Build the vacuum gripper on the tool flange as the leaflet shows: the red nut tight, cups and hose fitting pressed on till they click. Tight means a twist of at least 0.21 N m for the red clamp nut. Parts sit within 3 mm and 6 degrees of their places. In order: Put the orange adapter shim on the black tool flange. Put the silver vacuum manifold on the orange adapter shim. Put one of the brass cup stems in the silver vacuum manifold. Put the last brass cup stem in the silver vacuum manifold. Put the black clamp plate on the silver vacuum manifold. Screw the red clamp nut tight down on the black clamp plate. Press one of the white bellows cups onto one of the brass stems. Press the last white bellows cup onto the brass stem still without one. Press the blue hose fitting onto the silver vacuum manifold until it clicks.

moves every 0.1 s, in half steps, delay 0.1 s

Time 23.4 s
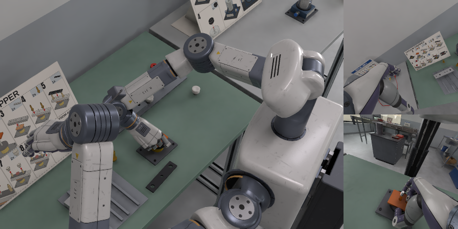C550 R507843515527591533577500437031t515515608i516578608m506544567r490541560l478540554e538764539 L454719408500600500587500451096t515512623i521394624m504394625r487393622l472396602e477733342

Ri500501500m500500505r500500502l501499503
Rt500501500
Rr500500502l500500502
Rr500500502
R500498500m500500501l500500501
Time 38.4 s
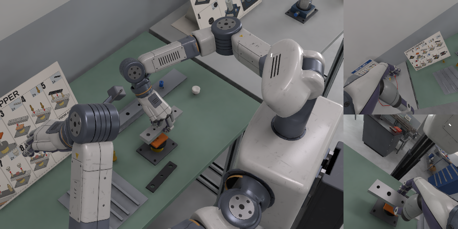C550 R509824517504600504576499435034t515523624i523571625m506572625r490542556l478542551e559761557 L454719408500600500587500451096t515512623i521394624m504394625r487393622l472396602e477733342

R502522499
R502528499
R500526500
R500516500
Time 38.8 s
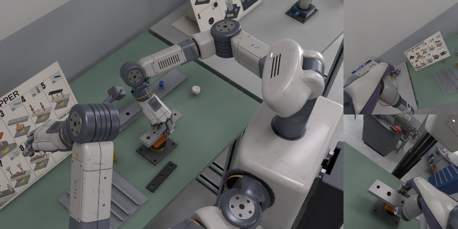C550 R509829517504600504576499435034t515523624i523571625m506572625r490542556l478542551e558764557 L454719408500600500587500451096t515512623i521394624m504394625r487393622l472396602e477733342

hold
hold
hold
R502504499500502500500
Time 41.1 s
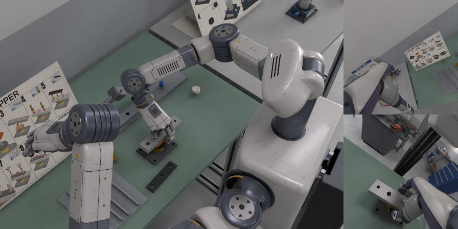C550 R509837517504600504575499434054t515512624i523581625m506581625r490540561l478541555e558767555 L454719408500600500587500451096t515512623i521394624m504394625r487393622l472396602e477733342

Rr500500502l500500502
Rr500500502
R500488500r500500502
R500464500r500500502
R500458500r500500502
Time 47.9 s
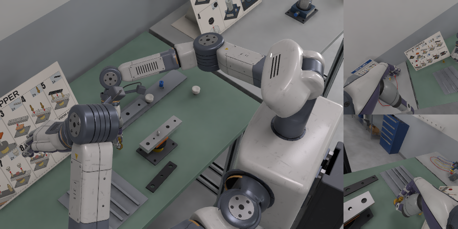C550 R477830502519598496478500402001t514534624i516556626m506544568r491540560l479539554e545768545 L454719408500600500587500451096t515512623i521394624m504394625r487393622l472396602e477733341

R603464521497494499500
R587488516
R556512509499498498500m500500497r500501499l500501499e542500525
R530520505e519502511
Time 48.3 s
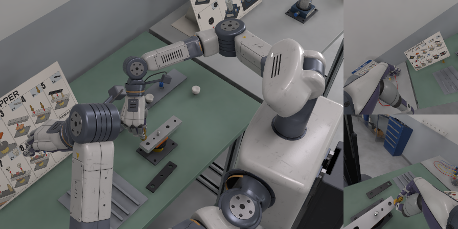C550 R495824505519598496481500402001t515534624i516556626m506544566r490540558l479539552e562764558 L454719408500600500587500451096t515512623i521394624m504394625r487393622l472396602e477733342

R510512502
Rm500501499r500501499l500501499
hold
hold
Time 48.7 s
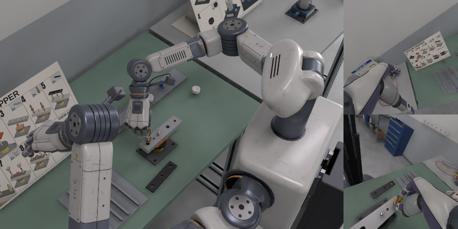C550 R498827506520598496481500402001t515534624i516556626m506544563r490541557l478541551e564764560 L454719408500600500587500451096t515512623i521394624m504394625r487393622l472396602e477733342

R501502497502500499500r500501499l500501500
R499504494504500498500
hold
hold
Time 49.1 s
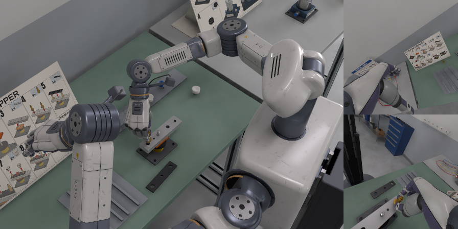C550 R498827505521598497481501402001t515534624i516556626m506545563r490542556l478542551e564764560 L454719408500600500587500451096t515512623i521394624m504394625r487393622l472396602e477733342

hold
hold
R501502502
R500506500501500502500
R500512500
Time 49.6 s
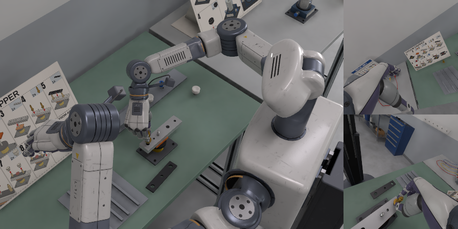C550 R498827505521598497481501402001t515534624i516556626m506545563r490542556l478542551e564764559 L454719408500600500587500451096t515512623i521394624m504394625r487393622l472396602e477733342

R500516500
hold
R500504500t503511497r499501500
hold
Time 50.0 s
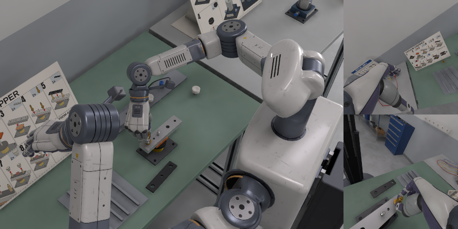C550 R498830505520598498481502402001t515534624i516556626m506545563r490542556l478542551e564766559 L454719408500600500587500451096t515512623i521394624m504394625r487393622l472396602e477733342

hold
R500508500
R500514500
R500512500
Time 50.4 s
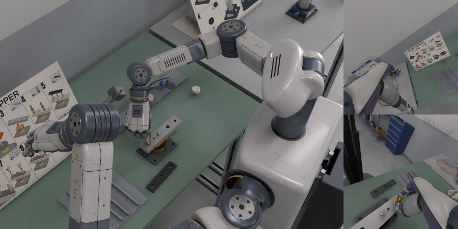C550 R498830505520598498481502402001t515534624i516556626m506545563r490543556l478542551e564766559 L454719408500600500587500451096t515512623i521394624m504394625r487393622l472396602e477733342

hold
hold
Rt502508498i501491497
Rt500503499i500497499
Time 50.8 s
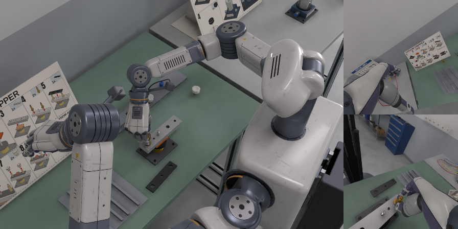C550 R498832505520598498481502402001t515534624i516556626m506545563r490543556l478542551e564767559 L454719408500600500587500451096t515512623i521394624m504394625r487393622l472396602e477733342

Rt500499500i500501500
Rt500497500i500503500
Rt501495500i500505500
Rt500490500i499513499m500499505r500499502l501498502
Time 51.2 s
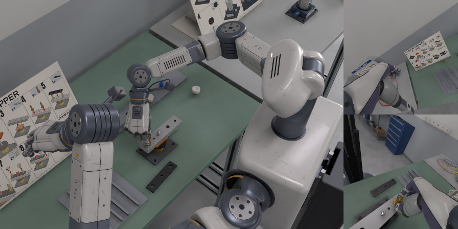C550 R498832505520598498481502402004t515532624i516557626m506545563r490543556l478542551e564767559 L454719408500600500587500451096t515512623i521394624m504394625r487393622l472396602e477733342

Rt500494500i499510500m500499504r500498506l500499503
Rt499498500m500499508r500499504l501498506
Rr500499503
Rt500501500m500501504r500500502l500500503
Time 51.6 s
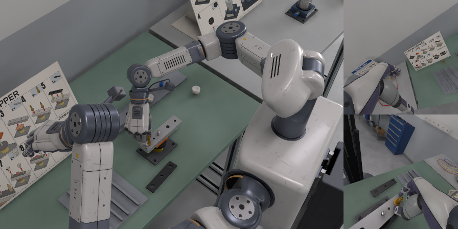C550 R498832505520598498481502402016t515525624i515568626m506544567r490541561l478540554e564767559 L454719408500600500587500451096t515512623i521394624m504394625r487393622l472396602e477733342

Ri500499500m500500502l500500502
Rm500500502r500500502l500500502
R500498500m500500502r500500502
R494480501500502500500m500500502r500500502
R482464500500508500500r500500502l501500501
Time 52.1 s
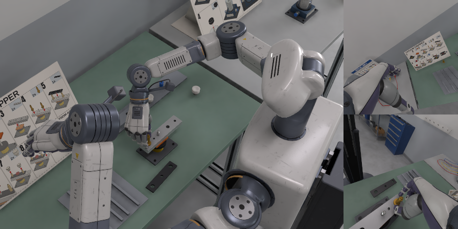C550 R498832505520598498481502402015t515526624i515568626m507543573r490541564l478539559e564767559 L454719408500600500587500451096t515512623i521394624m504394625r487393622l472396602e477733342

R447472498500522500500
R412492496498538501500e457492477
R386510493498554501500r500499501
R376520494498566501500
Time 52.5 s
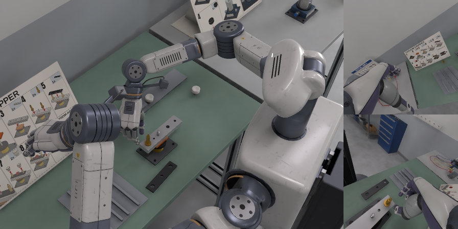C550 R489827505520598494467501405015t515526624i515568626m507543574r490541565l479539560e559765557 L454719408500600500587500451096t515512623i521394624m504394625r487393622l472396602e477733342

R374526495498572501500
R377526496501574502500
R380526494501568502500e448502451
R388524492499558503500e442500444
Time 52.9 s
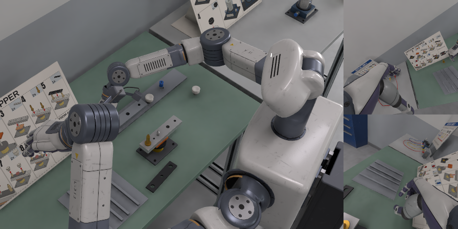C550 R467831504516598486432501426015t515526624i515568626m507543574r490540566l479539560e549767549 L454719408500600500587500451096t515512623i521394624m504394625r487393622l472396602e477733342

R408518496499542503500
R430516495502528504500
R462508500
R487504500501504502500
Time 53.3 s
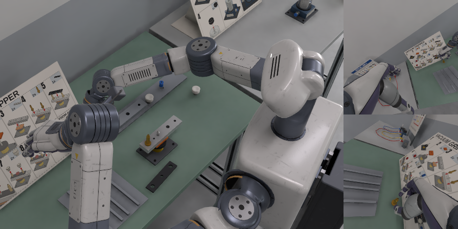C550 R444835503509598481410500457015t515526624i515568626m507543574r490540566l479539560e538767538 L454719408500600500587500451096t515512623i521394624m504394625r487393622l472396602e477733342

hold
hold
hold
R500528496
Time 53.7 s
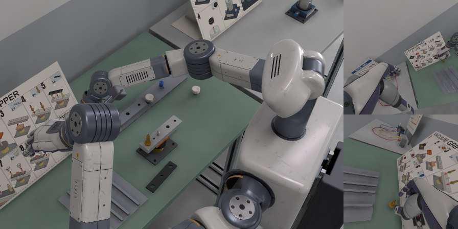C550 R443836503508598481409500458015t515526624i515568626m507543574r490540566l479539560e537768536 L454719408500600500587500451096t515512623i521394624m504394625r487393622l472396602e477733342

R501554493
R503562492
R503550496
R501530497
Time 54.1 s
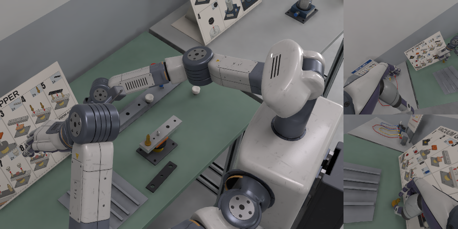C550 R443844502508598481409500458015t515526624i515568626m507543574r490540566l479539560e537773533 L454719408500600500587500451096t515512623i521394624m504394625r487393622l472396602e477733342

hold
hold
hold
Rt500505500i500494500
hold
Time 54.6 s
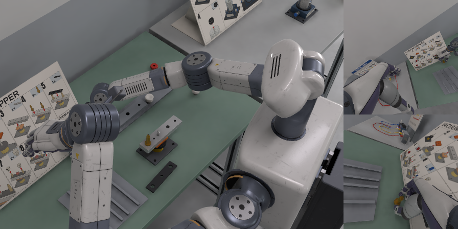C550 R443848501508598481409500458015t515526624i515568626m507543574r490540566l479539560e537775531 L454719408500600500587500451096t515512623i521394624m504394625r487393622l472396602e477733342

Ri500493500
Rt500504500i501493500
Rt500504500i501493500
Rt500504500i501493500
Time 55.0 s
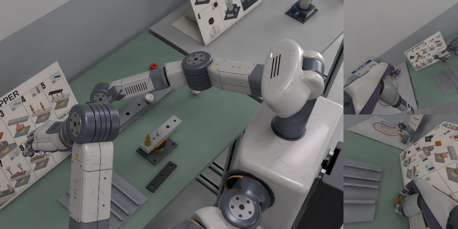C550 R443848501508598481409500458006t515531624i516560626m507543574r490540566l479539560e537775531 L454719408500600500587500451096t515512623i521394624m504394625r487393622l472396602e477733342

Rt500504500i501493499
Rt500502499i500495498
Rt500507498i501492497m500500498r500500498l500500498
Rt501511496i502490496m500500497r500500497
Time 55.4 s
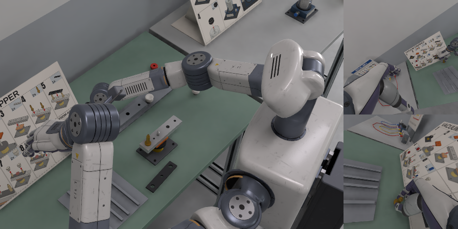C550 R443847501508598481409500458002t515532625i516556626m507543574r490540566l479539560e537775531 L454719408500600500587500451096t515512623i521394624m504394625r487393622l472396602e477733342

R503490501m500500497l501500497
R503470501t501511497i502489497m500500497r500500497
R517454507i501489496m500500497r500500497l501501497e515464542
R541448515m500500497
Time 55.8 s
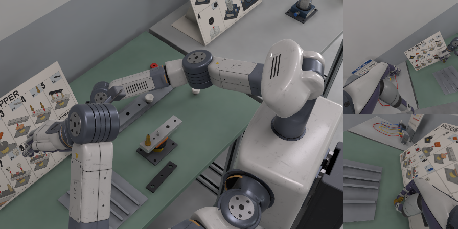C550 R443845501508598481409500458001t515534624i517556626m507543571r490540563l479539557e537774533 L454719408500600500587500451096t515512623i521394624m504394625r487393622l472396602e477733342

R575452527m500500497r500500497l500500498
R597458531500498500500m500500497r500501497l500500498
R609462536499496498500
R611464537499496498500m500500497r500501497l500501498e592460578
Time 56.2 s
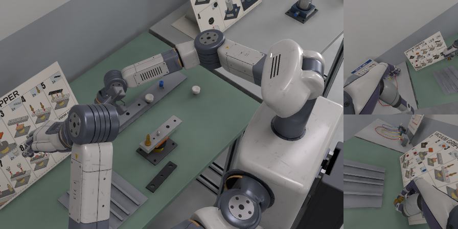C550 R456836506508598482409499458001t515533624i516555626m507544567r490540560l479540554e548765549 L454719408500600500587500451096t515512623i521394624m504394625r487393622l472396602e477733341

R610466535499496498500
R610464535499496498500
R611466537499494498500m500501498r500501499l500501499
R611466537
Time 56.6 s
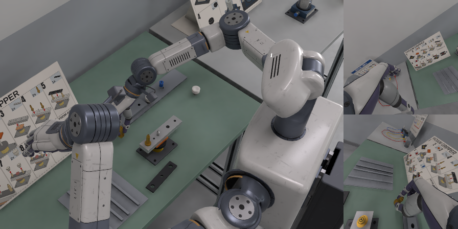C550 R479828513508598482410500456001t515533624i516555626m507544564r490541557l478541552e568758563 L454719408500600500587500451096t515512623i521394624m504394625r487393622l472396602e477733342

R611468537499496498500
R610470538499496498500r500502499l500500499e612474525
R602482535
R587500529499496498500
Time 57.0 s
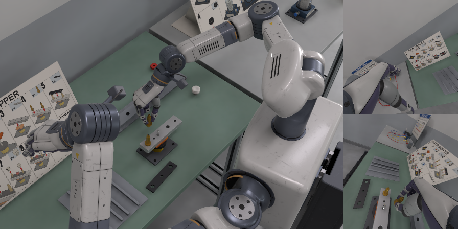C550 R501822520509598482411499454002t515533624i516555626m507545563r490542556l478542551e591753570 L454719408500600500587500451096t515512623i521394624m504394625r487393622l472396602e477733342

R562520520
R533534512t502509497i502491497
R512532505t502506498i501495498m500500501r499500501l501500501
Rt502505499i501496499m500500502r500499502l501499502
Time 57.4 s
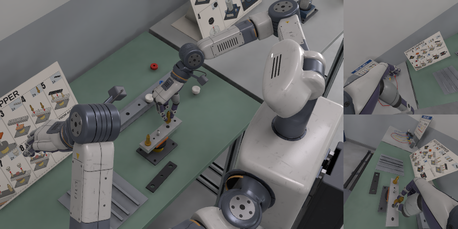C550 R515824525509598482412499452002t515533624i516555626m507545563r490543556l478542551e604753571 L454719408500600500587500451096t515512623i521394624m504394625r487393622l472396602e477733342

Rm500499503r500499503l501499503
Rm500499503r500499503
Rt500505499i500494498m500499503r500499502
R500500500
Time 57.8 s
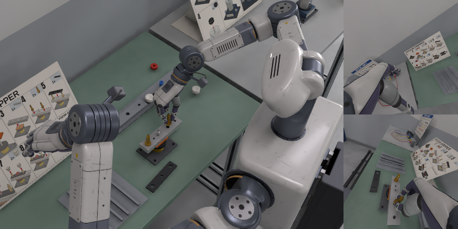C550 R515827525510598482412500452002t516533624i516556626m507544566r490542559l479541553e604754571 L454719408500600500587500451096t515512623i521394624m504394625r487393622l472396602e477733342

R499502498500498504500
hold
R499504498500498504500
R500506500
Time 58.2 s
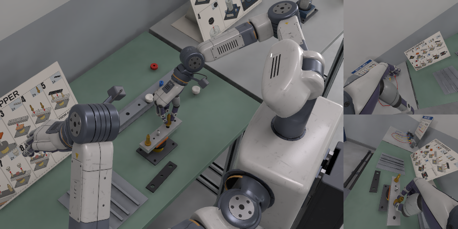C550 R515827525508598482413498451002t515533624i516556626m507544567r490542560l479540554e605754571 L454719408500600500587500451096t515512623i521394624m504394625r487393622l472396602e477733342

R500512500
R500514500
R500512500
hold
